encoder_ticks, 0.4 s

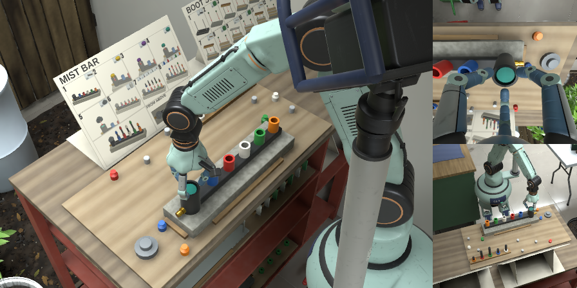R joints -25 16 117 -4 42 -32, 372 176 146, -1 0 -100, 50 87 -1, 45, tips 0 -31 146, 27 15 146, -26 15 146. Torso joints 291. Base. Camera -176 682 1082, 46 -51 -73, -74 -67 0
1764,2226,3375,1998,2526,1685,45,0,-31,146,27,15,146,-26,15,146,291,0,0,2048

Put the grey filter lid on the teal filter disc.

1709,2234,3315,1994,2581,1739,47,0,-31,146,27,15,146,-27,15,146,291,0,0,2048
